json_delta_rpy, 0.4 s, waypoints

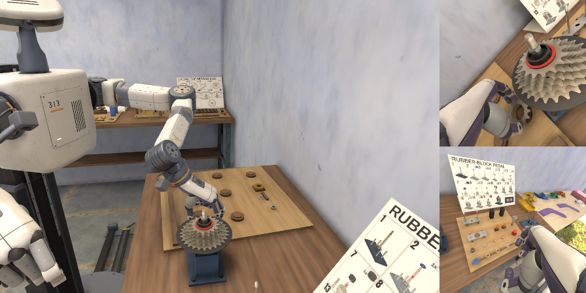R 449 -430 239, 14 28 -95, 87 -50 -2, 30, tips 16 16 107, 16 78 107, 6 44 74, -10 40 66, -21 39 59. L 562 -60 58, 0 2 -100, -98 -18 0, 43, tips 15 -19 124, 24 -76 126, 7 -79 126, -10 -41 57, -21 -41 52. Base. Camera 734 -654 526, -19 91 -36, 98 21 0

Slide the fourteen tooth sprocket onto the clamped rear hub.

{"right": {"position": {"x": 0.2, "y": 0.0, "z": -0.3}, "thumb": {"thumb_x": 0.1, "thumb_y": -0.2, "thumb_z": -0.2}, "index": {"index_x": 0.0, "index_y": 0.0, "index_z": -0.1}, "middle": {"middle_x": 0.0, "middle_y": 0.0, "middle_z": 0.1}, "ring": {"ring_x": 0.0, "ring_y": 0.0, "ring_z": -0.4}, "little": {"little_x": -0.1, "little_y": 0.1, "little_z": 0.0}}, "left": {"position": {"x": -0.8, "y": 3.0, "z": 6.8}, "rotation": {"roll": 0.0, "pitch": 0.1, "yaw": -0.2}, "grip": 0.30, "thumb": {"thumb_x": 1.0, "thumb_y": -9.3, "thumb_z": -1.3}, "index": {"index_x": -0.2, "index_y": 2.3, "index_z": -0.2}, "middle": {"middle_x": -0.1, "middle_y": 6.4, "middle_z": -1.4}, "ring": {"ring_x": -0.6, "ring_y": -2.7, "ring_z": -1.7}, "little": {"little_x": 0.0, "little_y": -0.8, "little_z": -0.9}}, "base": {"forward": 0.0, "left": 0.1, "turn_left": 0.0}}
